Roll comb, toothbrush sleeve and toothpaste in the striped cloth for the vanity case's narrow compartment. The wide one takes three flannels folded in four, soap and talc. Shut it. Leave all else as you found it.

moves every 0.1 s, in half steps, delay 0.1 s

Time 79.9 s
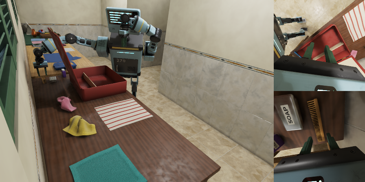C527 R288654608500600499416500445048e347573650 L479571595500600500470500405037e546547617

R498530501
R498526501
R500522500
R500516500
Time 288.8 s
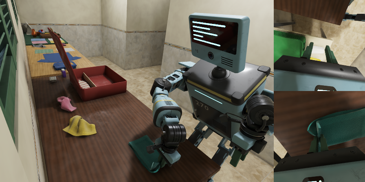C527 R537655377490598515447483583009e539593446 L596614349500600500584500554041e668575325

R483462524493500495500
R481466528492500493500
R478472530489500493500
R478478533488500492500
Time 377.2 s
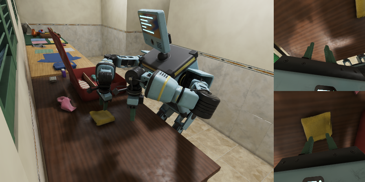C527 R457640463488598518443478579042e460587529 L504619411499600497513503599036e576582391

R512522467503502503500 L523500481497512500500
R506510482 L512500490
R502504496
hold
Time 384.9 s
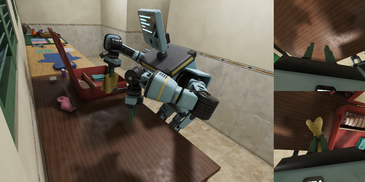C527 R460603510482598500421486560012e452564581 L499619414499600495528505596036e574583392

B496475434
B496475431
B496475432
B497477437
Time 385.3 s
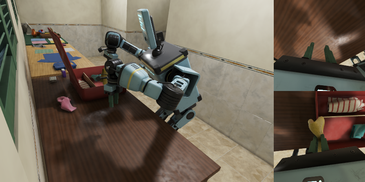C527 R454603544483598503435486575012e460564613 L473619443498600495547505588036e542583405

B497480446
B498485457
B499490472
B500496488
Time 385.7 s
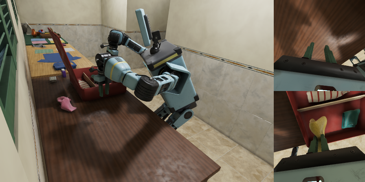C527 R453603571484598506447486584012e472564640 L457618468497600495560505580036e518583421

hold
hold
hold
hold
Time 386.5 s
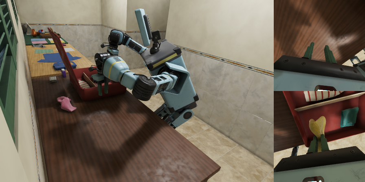C527 R454603572484598506448486584012e473564643 L456619469497600496560505580036e515583423

hold
hold
hold
hold
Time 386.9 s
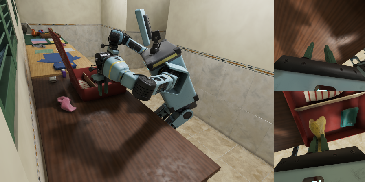C527 R454603572484598506448486584012e473564643 L456619469497600496560505580036e515583423

hold
hold
hold
hold
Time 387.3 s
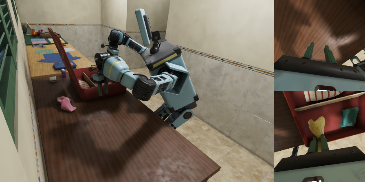C527 R454603572484598506448486584012e473564643 L456619469497600496560505580036e515583423

hold
hold
hold
hold
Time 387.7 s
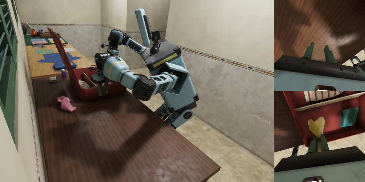C527 R454603572484598506448486584012e473564643 L456619469497600496560505580036e515583423

hold
hold
hold
hold
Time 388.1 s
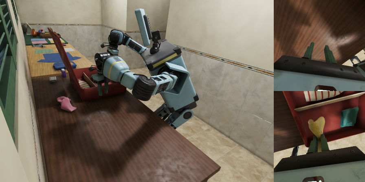C527 R454603572484598506448486584012e473564643 L456619469497600496560505580036e515583423

hold
hold
hold
hold
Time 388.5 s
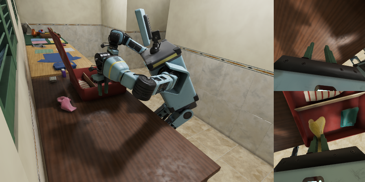C527 R454603572484598506448486584012e473564643 L456619469497600496560505580036e515583423

hold
hold
R495504509
R488510523502500499500
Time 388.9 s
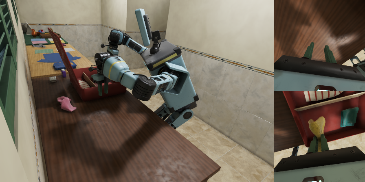C527 R453603572484598506448486584012e473564643 L456619469497600496560505580036e515583423

R482518532503500497500
R479520538503502497500
R477520539504502499500
R479522540504500499500
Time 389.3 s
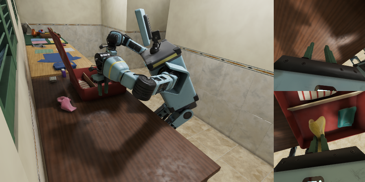C527 R449607579485599508448485584012e474567648 L456619469497600496560505580036e515583423

R479524540504500499500
R479524540504500499500
R479522540504502499500
R479524538e510510525
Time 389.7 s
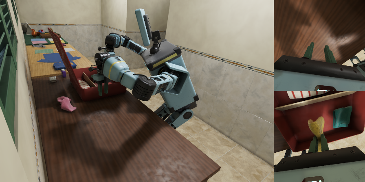C527 R445612588486598511448483584012e475571654 L456619469497600496560505580036e515583423

R479524538504500499500
R480524539
R482528538504500499500
R482528538
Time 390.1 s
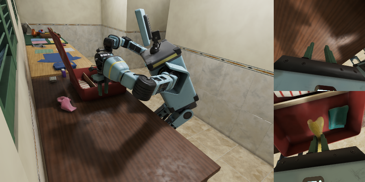C527 R441618597487598514448481583012e477574659 L456619469497600496560505580036e515583423

R481528536503500500500
R482528538503500500500
R482526538504500499500
R481526536503500497500
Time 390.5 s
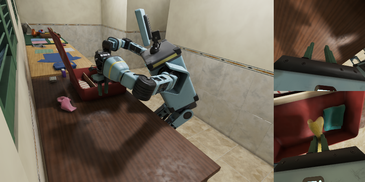C527 R437624605487598516448479583012e479578663 L456619469497600496560505580036e515583423

R488530523
R496534508502500499500
R510532487e495502494
R520526471
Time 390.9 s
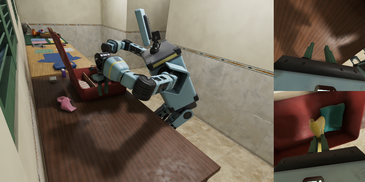C527 R435631609489598518447479583012e479582666 L456619469497600496560505580036e515583423

R524520463501500502500
R525520461
R525524464501500502500
R523528468
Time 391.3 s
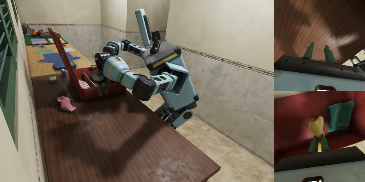C527 R440636601488598519448478582012e477582662 L456619469497600496560505580036e515583423

R520534471503500500500
R517536473
R517540473501500502500
R515540475501500502500
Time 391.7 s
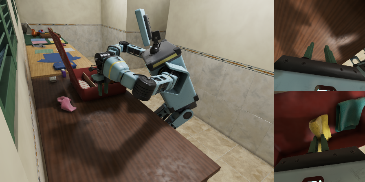C527 R444643595487597520448476582012e473585657 L456619469497600496560505580036e515583423

R517540476501500502500
R515540477501500502500
R514538479e488510476
R512534483
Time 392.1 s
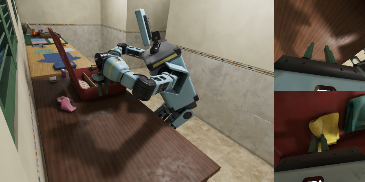C527 R447652589486597522448475582012e470589653 L456619469497600496560505580036e515583423

R510528487
R508522491
R503510495
hold
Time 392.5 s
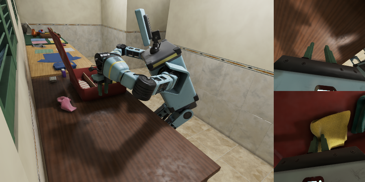C527 R449658587486597522448474582012e469591650 L456619469497600496560505579036e515583423

hold
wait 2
R498502501500500500528
hold
hold
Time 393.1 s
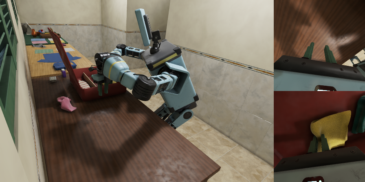C527 R449658587486597522448474582020e468591649 L456619469497600496560505580036e515583423

hold
R500500500
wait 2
R503492497 L488502502500510500504
R503482495 L475504505498520501500
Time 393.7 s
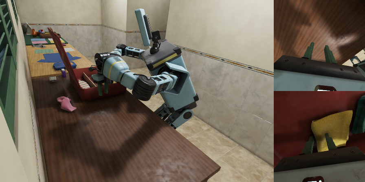C527 R449658587486597522448474582040e468591650 L456619469497600496560505580036e515583423

R504472492499500498500 L464506506498526501500
R504466492497500497500 L458508508498532501500
R504460492496500498500 L455512508500536503500
R504456492496498498500 L457514507498536504500
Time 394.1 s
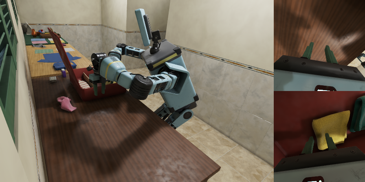C527 R450652585487597521448476582040e469589649 L449620470495600495574507567040e510583426

R501452492494496499500 L458514508498536504500
R498450491493496501500 L458516508498536504500
R497452493493494498500e508474507 L456516510499534506500e480500516
R495454494493494498500 L458516511499534506500
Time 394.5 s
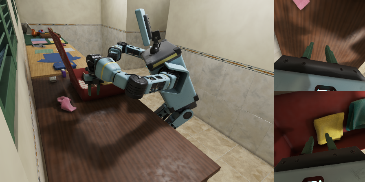C527 R450642583487598516446479582040e470585650 L440623472492600496590509543040e505585430

R495456494492492499500 L458514511498536507500
R492458493492490499500 L456516510498536507500
R491460495493490498500 L456516510499534506500
R489460493493490498500 L455516511501534507500
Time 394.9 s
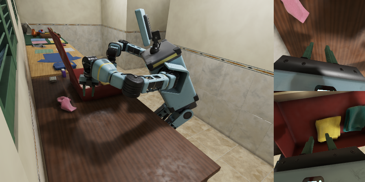C527 R449632582487599509441485579040e471580652 L430626474486599497597514518040e501586434

R489464493492488496500 L456514512501534507500
R489468493492488496500 L456516515501536507500
R491472495492488496500 L456518515498536507500
R491476495491488495500 L459522516498534507500
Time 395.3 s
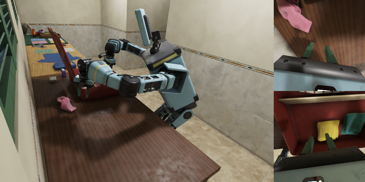C527 R447624580489599503434491575040e472579653 L420630477481598502598519492040e497589438

R491480495492490493500 L463522515496532508500
R493484495493492495500 L468520511493528508500e490504516
R496490495495494497500 L475518510495522507500e489500514
R496494498496496498500 L482514507497516505500
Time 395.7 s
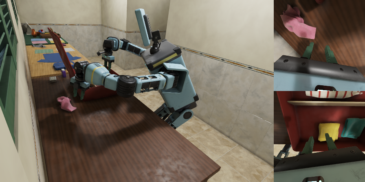C527 R445619579493600496428498569040e473578654 L412634481477597503592523468040e493591443

R497498500499498498500 L491510505497508503500
hold
hold
hold
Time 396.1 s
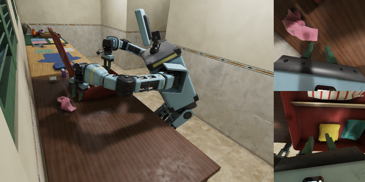C527 R444619579494600494427500568040e472579654 L410636482475597503589524461040e492591445

hold
L494506502502498496496
L486514509502496493500
L480522514504494492500
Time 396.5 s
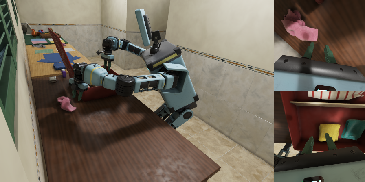C527 R444619579494600494427500568040e472579654 L409637482477597503590523462036e491591445

L479528515504494492500
L477530513504494492500
L477532513504492489500
L477532513502492490500
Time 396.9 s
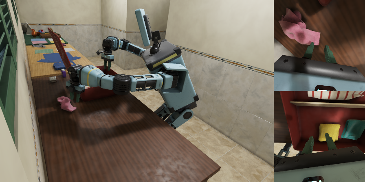C527 R444619579494600494427500568040e472579654 L404643485483598505593517467036e486594454

L477532513504494492500
L479534512504494492500
L480536511502492493500
L485536510501494494500
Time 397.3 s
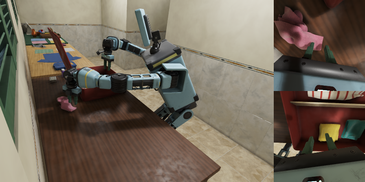C527 R444619579494600494427500568040e472579654 L400651488490599507595511472036e481598466

L489538506501496494500
L494536502
L497532500
L499528498
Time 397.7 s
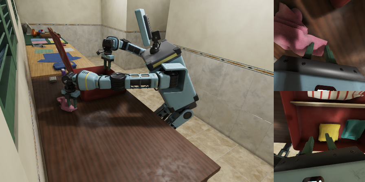C527 R444619579494600494427500568040e472579654 L398659489493600507596508475036e478601478

L500522500
hold
L500506500
hold
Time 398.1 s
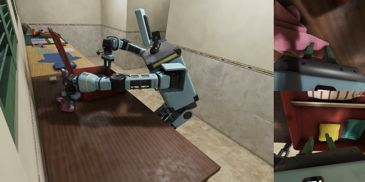C527 R445619579494600494427500568040e472579654 L398662489493599507596509475036e478603479

hold
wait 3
L500506500499500496500
L501506502498500494500e492492586
L504504502e496496568
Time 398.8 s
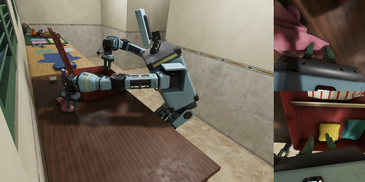C527 R445619579494600494427500568040e472579654 L398662489494600507596508475036e478603483

Le500502526
hold
hold
hold
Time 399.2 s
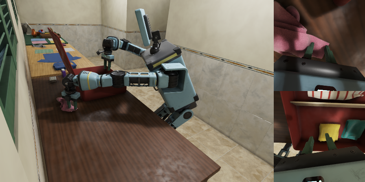C527 R444619579494600494427500568040e472579654 L398662489495600506597507475036e477602492

hold
L502506499499500498497
hold
L503506497500500497497
Le503502503
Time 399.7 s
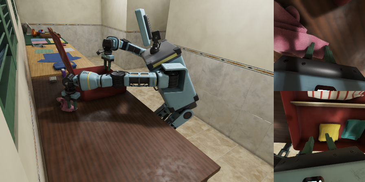C527 R445619579494600494427500568040e472579654 L398662489495600505596507474033e477602491

Re501494502 L503506500502500499497e500502510
hold
L503506500499500498497
hold
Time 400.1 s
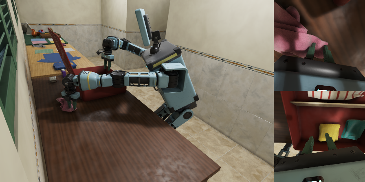C527 R444618579494600494427500568040e473578654 L398662489495600506596507474028e477602492

L502506499499500498497
hold
L504506499500500497497
hold
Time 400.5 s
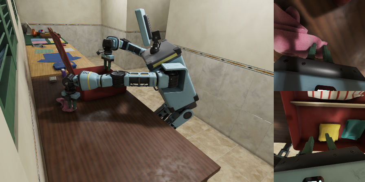C527 R445619579494600494427500568040e473578654 L398662489494600505596507474022e477602491

L502506499500498497497
Le502502506
L503506497499500498497e500502513
hold
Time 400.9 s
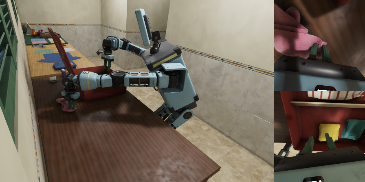C527 R444619579494600494427500568040e473579654 L398662489495600506597506475017e477602491

L503506500502500499497
L503508500502500499500
L503506500499500498497
hold
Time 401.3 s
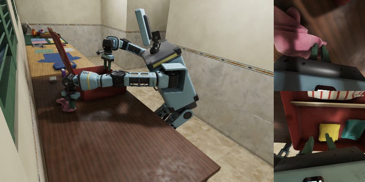C527 R444619579494600494427500568040e473578654 L398662489495600506597507475012e477602492

L502506499500500497497
Le504504492
Le503504503
L503506500e504502505
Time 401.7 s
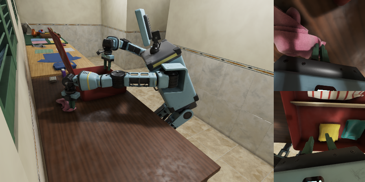C527 R444619579494600494427500568040e473578654 L398662489495600506597506475007e477602491

Le504504499
hold
hold
hold
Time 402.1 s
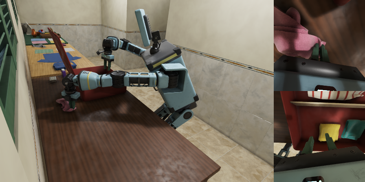C527 R444619579494600494427500568040e473578654 L398662489495600505597506475007e477602491

L500502497500500500497e503500453
L505498496501500502500
L513494494501498502500
L516492495501498502500
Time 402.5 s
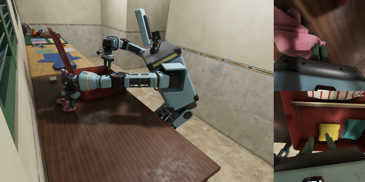C527 R444619579494600494427500568040e473578654 L398661489494600505596507475006e478602482

L513486497
L515476493501498504500
L526462484501496507500
L538456477502494509500
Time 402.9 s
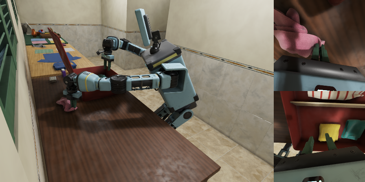C527 R444619579494600494427500568040e473578654 L401658488492599506597509476006e481601468

L544454472503494507500
L544456472505494506500
L544460472504494505500
L544460472502494506500
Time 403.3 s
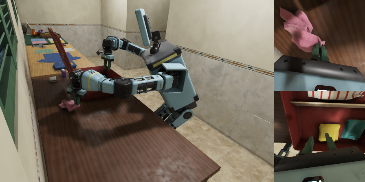C527 R444619579494600494427500568040e473578654 L409648482485599508597516480006e489597448

L541456472502494506500
L540452473503494507500
L538450477505492509500
L535448479506492511500
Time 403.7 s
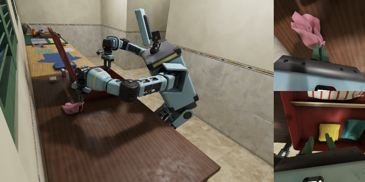C527 R444619579494600494427500568040e473578654 L419638476480598509597521485005e498594436

L533444481504492512500
L530444483504492512500
L529442485506492513500
L527442489507492515500
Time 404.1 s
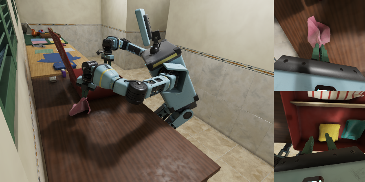C527 R444619579494600494427500568040e473578654 L426626471470595511595531492005e507591427

L523438494505490516500
L520434499504490515500
L518434503504490515500
L515434506505490516500
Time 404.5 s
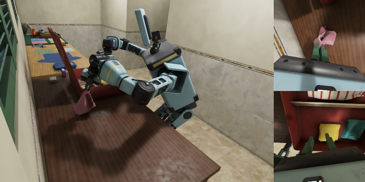C527 R444619579494600494427500568040e473578654 L431612470459590512591541500005e514589422

L515434506505492516500
L515434506505492516500e518478493
L515432509505490516500e515476496
L516432510505490516500e512476498
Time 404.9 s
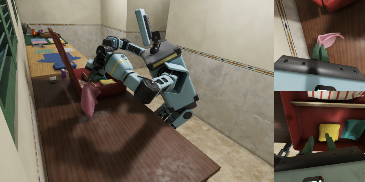C527 R444619579494600494427500568040e473578654 L435598471448584513585552508005e519585420

L516434510503490516500
L514436514503488516500
L514436520501488514500
L513438523503488513500
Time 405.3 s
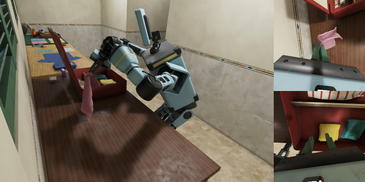C527 R444619579494600494427500568040e473578654 L439583473437577511577561516005e520580420

L510446522502490512500
L508454519500492510500
L505464516501494507500
L504478512501496504500
